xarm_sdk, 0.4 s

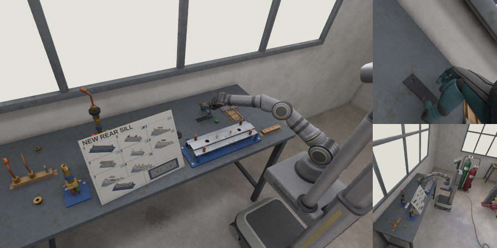R 652 264 26, 0 0 -100, 100 2 0, 31, tips 13 8 92, 13 67 91, 5 37 62. Base. Camera -245 948 960, 63 -39 -67, -47 -88 7
arm.set_servo_cartesian([651.9, 264.3, 25.8, 179.8, 0.1, 91.2])
arm.set_gripper_position(328)
arm.move_thumb(12.6, 8.3, 92.1)
arm.move_index(13.0, 67.1, 91.2)
arm.move_middle(5.1, 36.8, 62.4)
base.move(0.0, 0.0, 0.0)

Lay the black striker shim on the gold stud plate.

arm.set_servo_cartesian([652.1, 265.1, 20.1, 179.8, 0.1, 91.1])
arm.set_gripper_position(302)
arm.move_thumb(12.8, 11.7, 89.9)
arm.move_index(13.1, 67.6, 91.2)
arm.move_middle(5.4, 36.2, 62.9)
base.move(0.1, 0.0, 0.0)
